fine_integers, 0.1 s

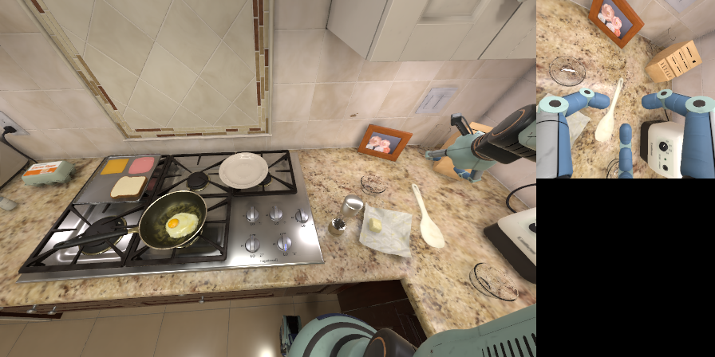R 473 -285 268, 57 -33 -75, -26 -94 22, 47, tips 0 -32 132, 27 16 132, -27 16 132. Base. Head 5 50. Camera 46 217 635, 64 6 -77, 9 -100 0
47309,-28529,26803,26763,-2539,9204,4739,0,-3183,13243,2738,1590,13217,-2737,1580,13218,0,0,0,858,8736

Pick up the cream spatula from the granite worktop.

47515,-29586,24885,27215,-2418,8473,4794,0,-3165,13212,2765,1602,13229,-2759,1601,13230,0,5,0,832,8726
